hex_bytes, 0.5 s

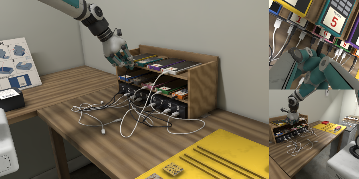R -47 284 1058, 48 86 16, 26 3 -96, 7, tips 0 -6 145, -21 7 91, 8 10 148, 15 3 115, 9 -7 117. Base. Camera 459, -2 34 94, 100 7 0

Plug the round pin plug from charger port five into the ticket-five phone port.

8207FD82D800800800FFF800800800800800800800800800800800800800800800800800800
